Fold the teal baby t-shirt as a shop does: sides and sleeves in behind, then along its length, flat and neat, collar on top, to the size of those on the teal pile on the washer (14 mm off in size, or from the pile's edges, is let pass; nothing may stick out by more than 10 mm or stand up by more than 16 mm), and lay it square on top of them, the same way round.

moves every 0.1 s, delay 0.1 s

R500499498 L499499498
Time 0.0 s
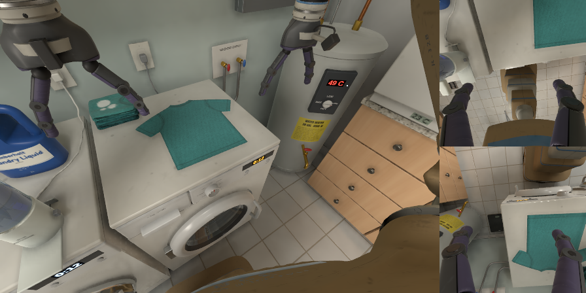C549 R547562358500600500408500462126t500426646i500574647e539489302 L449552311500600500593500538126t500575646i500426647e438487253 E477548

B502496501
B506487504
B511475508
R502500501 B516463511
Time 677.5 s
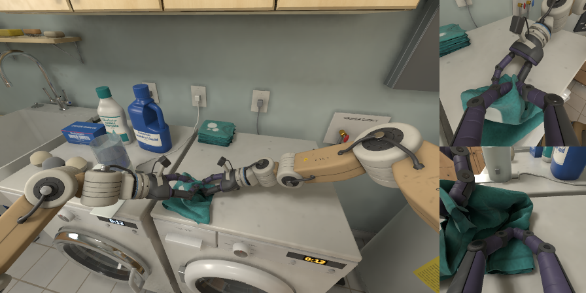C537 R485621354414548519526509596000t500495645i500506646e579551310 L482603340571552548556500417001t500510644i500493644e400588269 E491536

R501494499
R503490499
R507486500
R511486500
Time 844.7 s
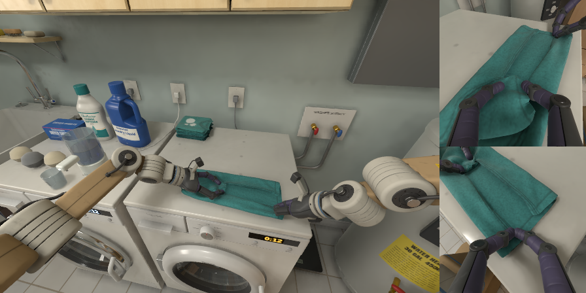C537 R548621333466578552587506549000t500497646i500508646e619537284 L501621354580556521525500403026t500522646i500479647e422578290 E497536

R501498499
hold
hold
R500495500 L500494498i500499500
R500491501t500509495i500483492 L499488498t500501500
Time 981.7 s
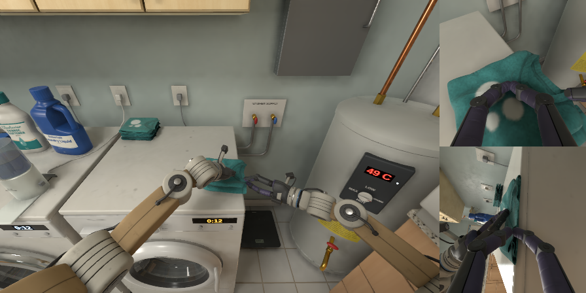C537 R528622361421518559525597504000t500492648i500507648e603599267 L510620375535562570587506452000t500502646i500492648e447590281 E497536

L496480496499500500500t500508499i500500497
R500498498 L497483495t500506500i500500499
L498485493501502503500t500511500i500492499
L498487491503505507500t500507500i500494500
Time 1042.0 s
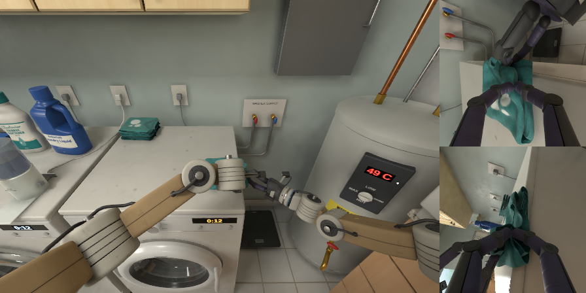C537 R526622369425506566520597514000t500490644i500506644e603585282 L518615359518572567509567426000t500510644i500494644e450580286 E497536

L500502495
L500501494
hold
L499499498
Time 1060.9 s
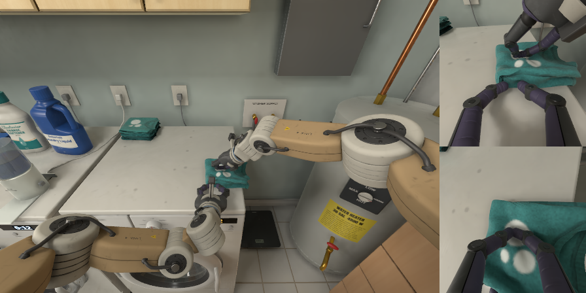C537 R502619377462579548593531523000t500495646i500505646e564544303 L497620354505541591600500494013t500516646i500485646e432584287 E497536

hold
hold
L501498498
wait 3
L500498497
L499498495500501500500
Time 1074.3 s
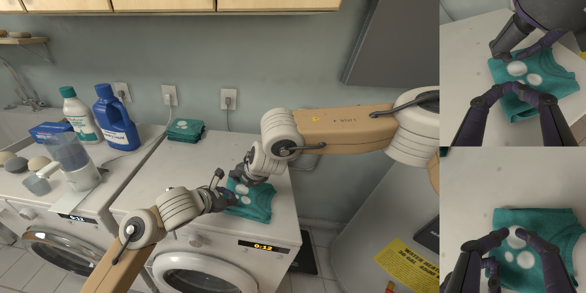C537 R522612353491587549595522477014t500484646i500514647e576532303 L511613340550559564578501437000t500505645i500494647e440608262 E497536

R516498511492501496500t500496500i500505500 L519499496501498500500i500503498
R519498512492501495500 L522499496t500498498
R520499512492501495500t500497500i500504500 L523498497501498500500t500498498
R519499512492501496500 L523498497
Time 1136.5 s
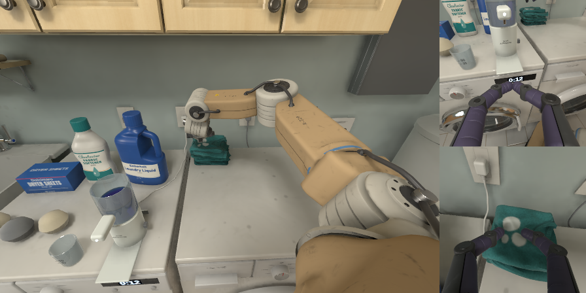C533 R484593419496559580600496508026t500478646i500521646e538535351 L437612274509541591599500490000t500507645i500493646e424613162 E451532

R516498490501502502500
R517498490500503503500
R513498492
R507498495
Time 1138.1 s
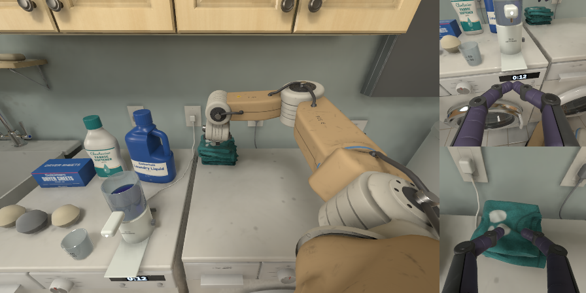C533 R504593415502558581600500498026t500478646i500521646e553536352 L437612274509541591599500490000t500507645i500494646e425613162 E451532

R531498496500505500500 B502500523
R532498495500505499500 B502499524
R532498496500505499500e519500496 B502499523
R532498496500505500500e519496495 B502500523
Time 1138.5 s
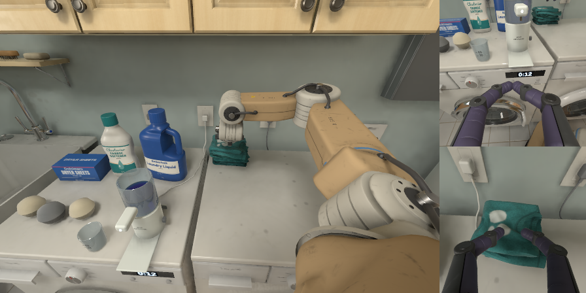C533 R517593413507558581600500491026t500478646i500521646e561537351 L436612274509541591599500490000t500507645i500494646e424613162 E451532

R530498494500505500500e516494495 B502500522
R527498494500505500500e514493495 B502500521
R525499495500504500500e513493495 B502499519
R522498495500503500500e512494495 B501499517
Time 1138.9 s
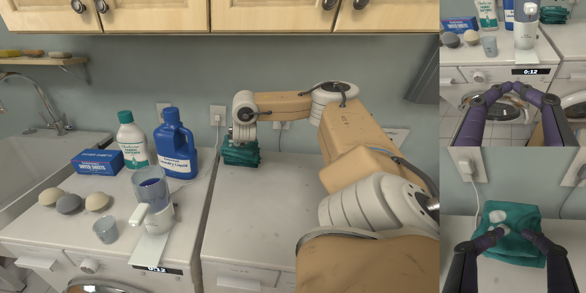C533 R529593412512558580599500485026t500478646i500521646e569534348 L436612274509541591599500490000t500507645i500494646e424613162 E451532

R519498495500503499500e509496496 B501500514
R515498495e506497497 B501500511
R510498496500502500500e503496498 B501500507
R506498498e501497499 B500500504
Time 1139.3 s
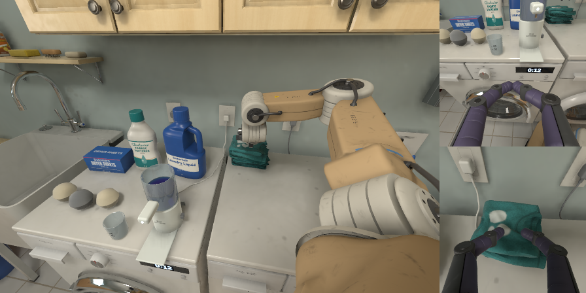C533 R536593410515558580598500482026t500478646i500521646e573533347 L436612274509541591600500490000t500507645i500494646e424613162 E451532

Re499498500
hold
hold
hold
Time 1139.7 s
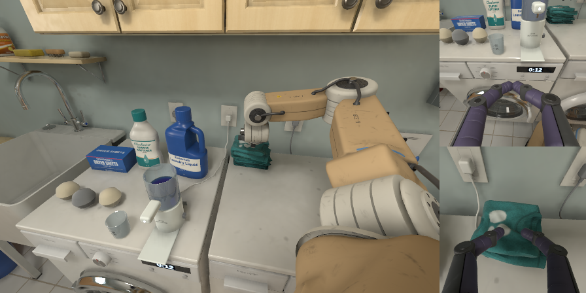C533 R537593410515558580598500481026t500478646i500521646e574532346 L436612274509541591600500490000t500507645i500494646e424613162 E451532

E493500
E470500
E440500
E415500
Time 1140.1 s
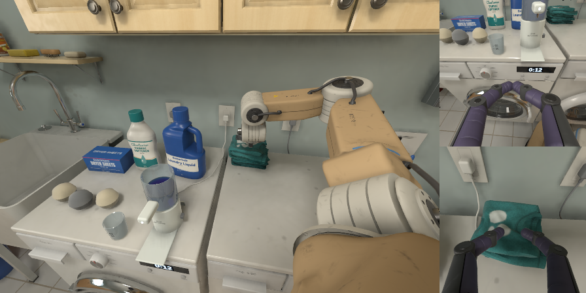C533 R526593412511558580599500487026t500478646i500521646e566532350 L434612270504541591600500496000t500507645i500494646e428613158 E448532

E409500
E425500
hold
hold
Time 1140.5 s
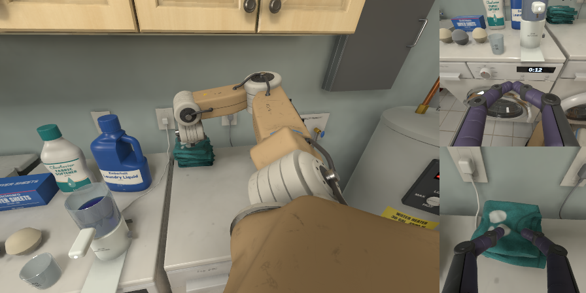C533 R462593410483558579598500521026t500478646i500521646e521532365 L423612245472541587595500530000t500507645i500494646e456613137 E428532

hold
hold
hold
hold
hold
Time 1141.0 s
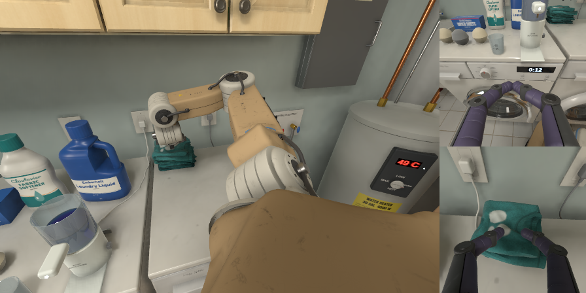C533 R454593408479558578597500526026t500478646i500521646e514532366 L422612241469541586594500535000t500507645i500494646e460613135 E425532

R502498499495505504500t500498500i500502500
R504497499489510508500t500496500i500504500
R505497499487512511500
R504497499487512511500t500496500i500504500
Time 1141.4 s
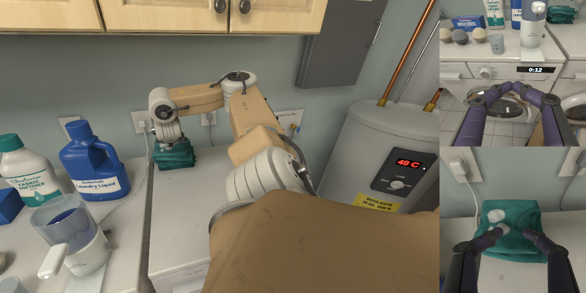C533 R455593408482566573598512514032t500475646i500524646e516532366 L422612241469541586594500535000t500507645i500494646e460613135 E425532

R504498499487512510500
R504497499487511510500t500497500i500503500
R505497499486512510500
R505498499486512510500t500497500i500503500
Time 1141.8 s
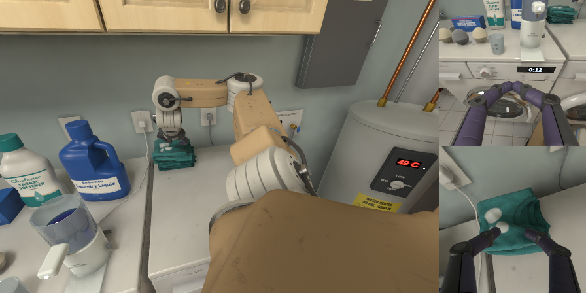C533 R456593408482575564597526496039t500472646i500527646e518533366 L422612241469541586594500535000t500507645i500494646e460613135 E425532

R504498499487511510500
R505498499487512511500t500497500i500503500e508501500
R505498500487512511500
R505498500487512510500t500497500i500503500
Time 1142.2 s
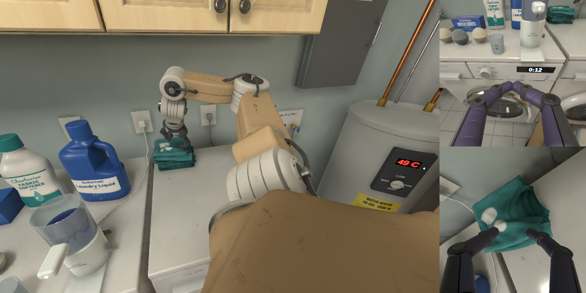C533 R458593407480584550588538471045t500468646i500530646e523534366 L422612241469541586594500535000t500507645i500494646e460613135 E425532

R505499499487512510500
R504498499487511510500t500497500i500503500
R505499499488510509500
R505500499489510508500t500498500i500503500
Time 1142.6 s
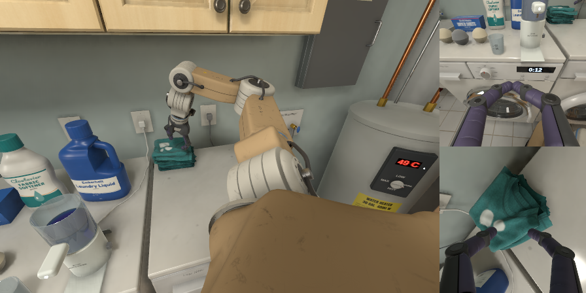C533 R459594407475589539577542452050t500466646i500533646e525536367 L422612241469541586594500535000t500507645i500494646e460613135 E425532

R505501499489510508500
R505501499489510509500t500497500i500504500
R505502499489510509500i500503500
R505503499489510508500t500497500i500503500
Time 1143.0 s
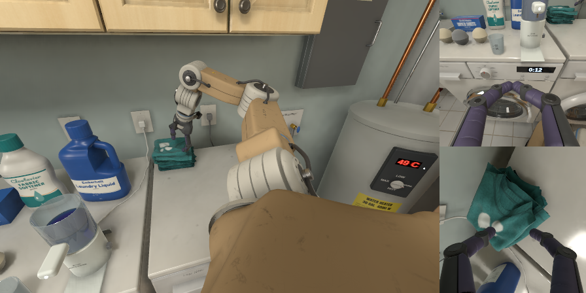C533 R461595407469591529564542435056t500463646i500536646e528539367 L422612241469541586594500535000t500507645i500494646e460613135 E425532

R505503499490509508500
R505504499490509508500t500497500i500503500
R505505499489510509500
R505505499489510509500t500497500i500503500
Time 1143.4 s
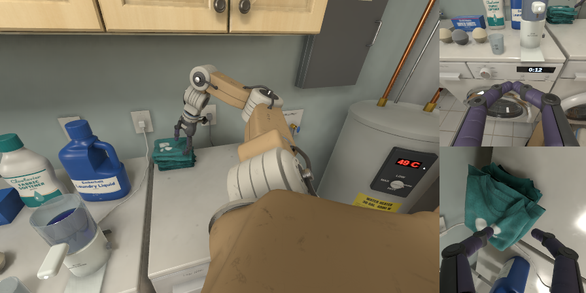C533 R462597407462590520549538421062t500460646i500539646e531543366 L422612241469541586594500535000t500507645i500494646e460613135 E425532

R506506499489510509500
R505506499490509508500t500498500i500503500
R505506499490509508500
R505506499490509508500e511507498
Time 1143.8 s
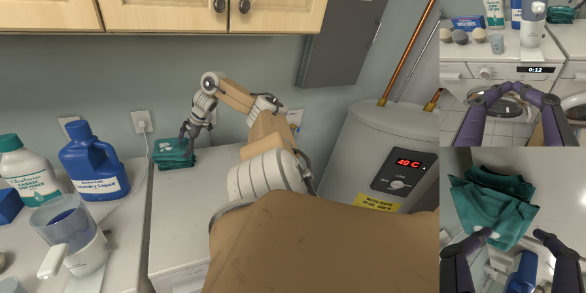C533 R464601407452587511531528409068t500457646i500542646e536549365 L422612241469541586594500535000t500507645i500494646e460613135 E425532

R504503499494506505500
hold
hold
R500498498
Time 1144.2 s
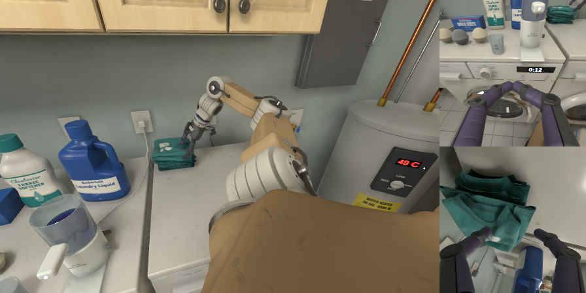C533 R464602407448585509524525406068t500457646i500542646e538550365 L422612241469541586594500535000t500507645i500494646e460613135 E425532

Rt500498500i500502500
R501499501499500500500
R501500503498501500500t500496500i500504500
R501500503498502500500i500503500
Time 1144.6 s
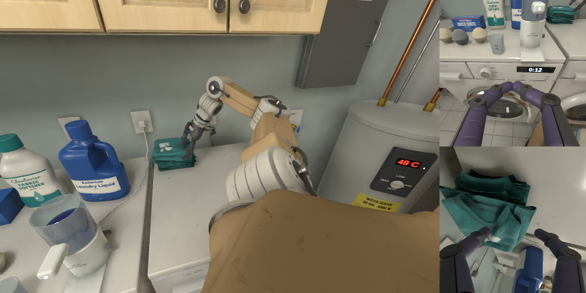C533 R464602407448585508524524406072t500456646i500544646e538550365 L422612241469541586594500535000t500507645i500494646e460613135 E425532

R501501503499502500500t500496500i500504500
R501501502499502499500
R501502501t500497500i500503500
R500502500499501500500
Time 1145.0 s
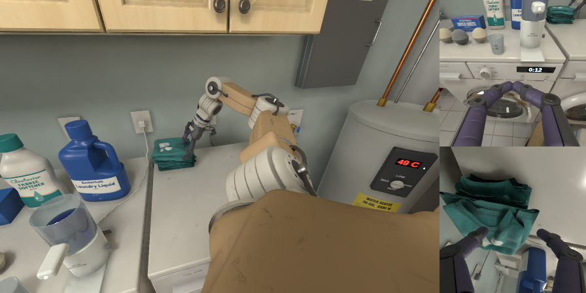C533 R464604409449586508522521405080t500451646i500548646e536548365 L422612241469541586594500535000t500507645i500494646e460613135 E425532

R500502499499501500500
R501503499499501500500
R501504499
R501505499
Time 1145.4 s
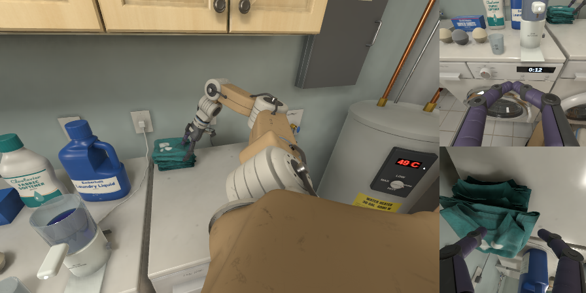C533 R464606409449586507521520404082t500450646i500549646e536548366 L422612241469541586594500535000t500507645i500494646e460613135 E425532

R501504498
R501502498
hold
hold
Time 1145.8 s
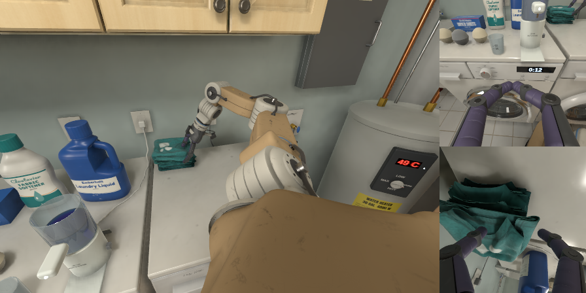C533 R464608409449586507521520404082t500450646i500549646e536549365 L422612241469541586594500535000t500507645i500494646e460613135 E425532

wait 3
R500498498
hold
Li500503498
hold
Li500503499
hold
R501498500
R501499500
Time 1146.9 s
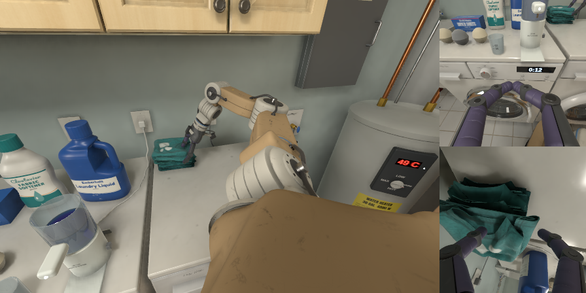C533 R464608409449586507521520404082t500450646i500549646e536549365 L422612241469541586594500535000t500507645i500493646e460613135 E425532

R501500499
R502501499
hold
R501500499
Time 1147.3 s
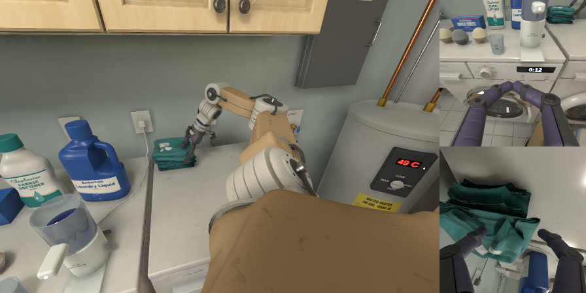C533 R465609409449586507521520404082t500450646i500549646e536549365 L422612241469541586594500535000t500507645i500493646e460613135 E425532

R500500499
R500500498
R501500498
hold
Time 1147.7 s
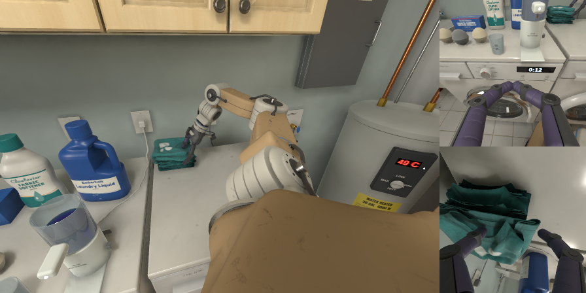C533 R464609409449586507521520404082t500450646i500549646e536549365 L422612241469541586594500535000t500507645i500493646e460613135 E425532

R501500499
hold
hold
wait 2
R501499498499500499500
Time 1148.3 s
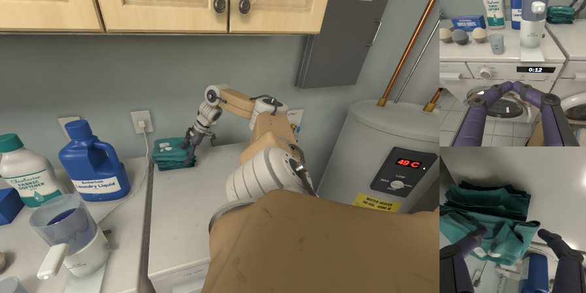C533 R464610409449586507521520404082t500450646i500549646e536549365 L422612241469541586594500535000t500507645i500493646e460613135 E425532

R501499499498500499500
R501499499498500499500
R501499499498500500500
R501499499498500500500
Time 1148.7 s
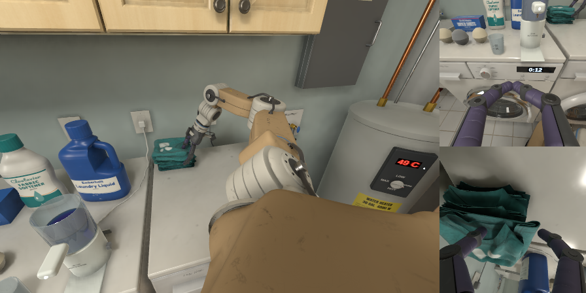C533 R464610409450587505521517404083t500450646i500549646e535548366 L422612241469541586594500535000t500507645i500493646e460613135 E425532

R501499499498500500500
R501499499498500499500t500500501
R501498499500500500500
hold
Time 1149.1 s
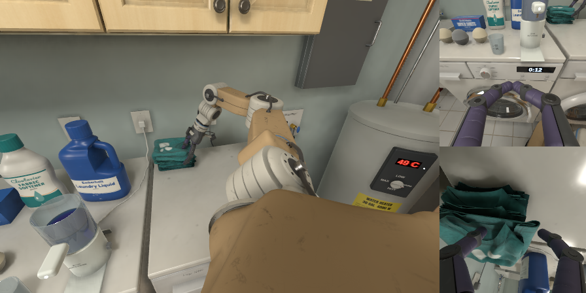C533 R464610410451587503521515403082t500450646i500549646e533547366 L422612241469541586594500535000t500507645i500493646e460613135 E425532

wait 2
R500499498
hold
R500499499499500499500t500502499i500496500 Lt500497499
R500499500498500499500t500507500i500489500
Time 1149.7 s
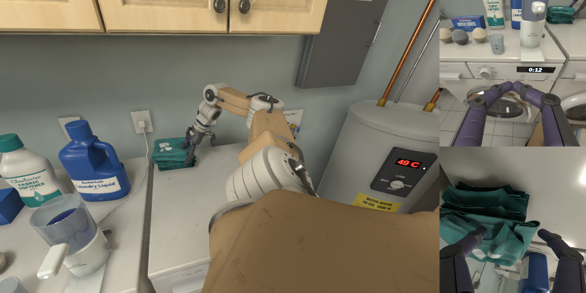C533 R464610410450587503521516403082t500450646i500549646e533547366 L422612241469541586594500535000t500507645i500493646e460613135 E425532

R500499500497500499500t500501500i500497500
R500498501496500499500t500509500i500488500
R500498501495499499500t500519498i500477496 Li500504498
R500498501495499498500t500526496i500467492
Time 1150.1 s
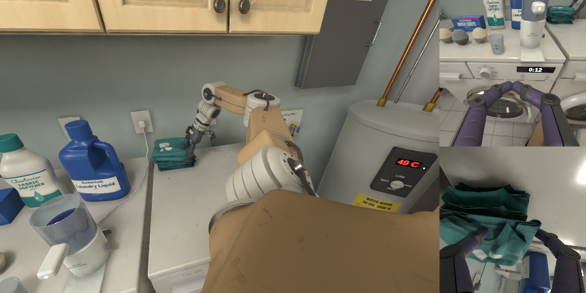C533 R464610411451587500521512403067t500455646i500538646e528544367 L422612241469541586594500535000t500507645i500493646e460613135 E425532

R501498500494499498500t500525496i500474493
R501499502494500498500t500516498i500483497
R500499503494500499500t500505500i500494500
R500498502494500498500t500494502i500510503
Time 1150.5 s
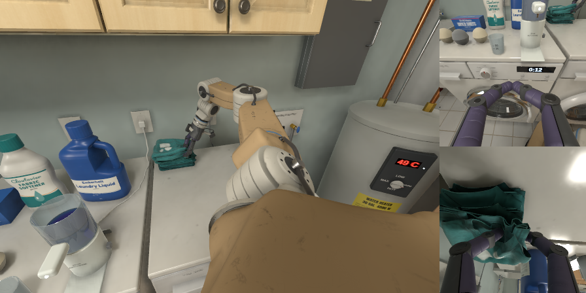C533 R464609412452588494522505403018t500479643i500513641e521541368 L422612241468541586594500535000t500507645i500494646e460613136 E425532

R500498501495500498500t500486504i500520505
R500498501497499499500t500484503i500521504
R500499501498499499500t500486503i500512502 Li500503499
R500500502498500499500t500488502
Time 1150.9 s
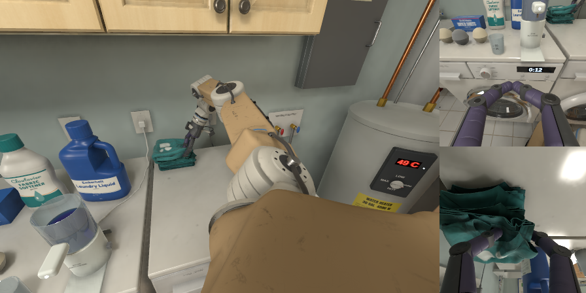C533 R464608413454588487523498403044t500471645i500532646e507539367 L422612241468541586594500535000t500507645i500494646e460613136 E425532

R500500501498500499500t500490502 Lt500498500
Rt500490502 Lt500498499
Rt500490502 Lt500498499
Rt500490502
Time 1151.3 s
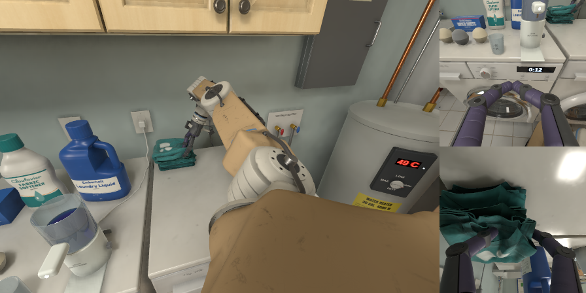C533 R464608414455588486523496403049t500468645i500533646e504540366 L422612242469541586594500535000t500507645i500493646e460613136 E425532

hold
Rt500491501
Rt500491501
hold
R501501499500499501500t500492501
Rt500491501i500501500
R502501498
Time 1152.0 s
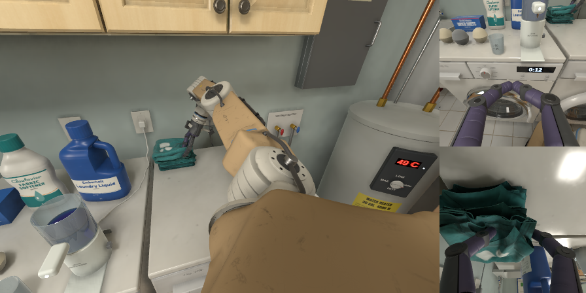C533 R464608414454588486523497403053t500464646i500534646e505540366 L422612242469541586594500535000t500507645i500493646e460613136 E425532

R502501496t500490501i500503500
R501502496500501500500
R501502496t500489500i500505500
R502502496500501500500
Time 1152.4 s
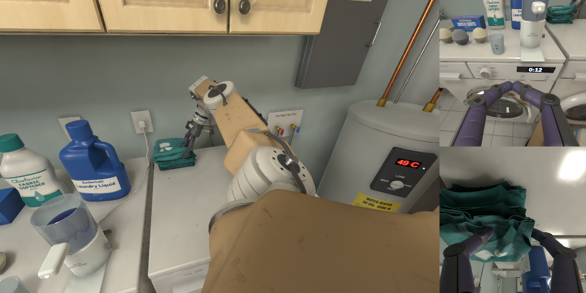C533 R464608413453587487523498403059t500461646i500536646e507539367 L422612242469541586594500535000t500507645i500493646e460613136 E425532

R502502495501501499500t500488499i500505500
R502501495t500490500
R502501495t500490500i500504500
R502501495500500500500
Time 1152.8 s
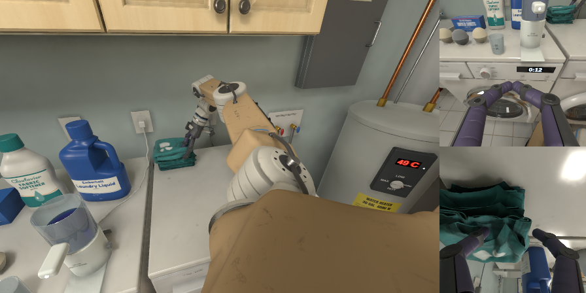C533 R464608412453588489522499403071t500453646i500541646e511539367 L422612242469541586594500535000t500507645i500493646e460613136 E425532

Rt500495500
R501500497t500497500
Rt500499500
Rt500501500
Rt500501500
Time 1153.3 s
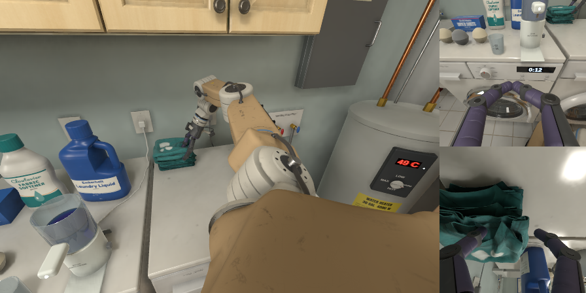C533 R464608411453588489522500403076t500451646i500543646e515540367 L422612242469541586594500535000t500507645i500493646e460613136 E425532

R501499497t500499500i500503500
R501496497t500500501
R501493497i500502500
R501491498t500502500
R501490497t500503500
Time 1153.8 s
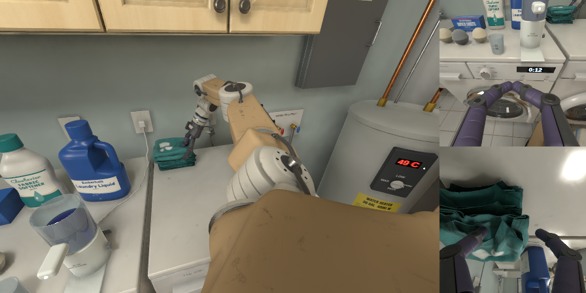C533 R464607411453588489522499403078t500451646i500545646e514539367 L422612241469541586594500535000t500507645i500493646e460613135 E425532

R501489497502501500500
R501489498503500501500
R501488500504500501500
R500488501506500501500
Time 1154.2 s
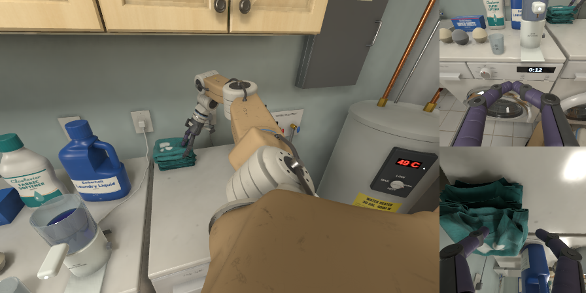C533 R464604411453588491522501402075t500453646i500545646e517538367 L422612241469541586594500535000t500507645i500493646e460613135 E425532

R500489502506500501500
R501490503506500502500
R501491505508500502500
R503492506509501502500
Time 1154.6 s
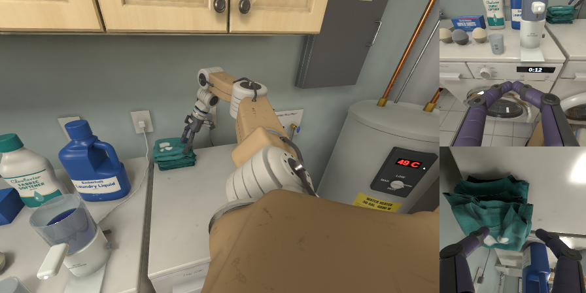C533 R464599413451587499522511403075t500454646i500545646e524539367 L422612241469541586594500535000t500507645i500493646e460613135 E425532

R504491508509501502500
R505492510509500503500
R506494512509500502500
R506495510507501502500
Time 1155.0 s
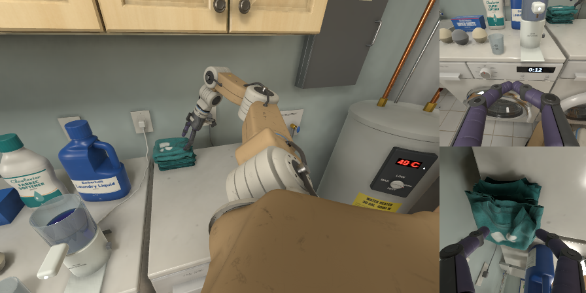C533 R465597418449585510521524405075t500454646i500545646e530543366 L422612241469541586594500535000t500507645i500493646e460613135 E425532

R504496504504501501500
hold
hold
hold
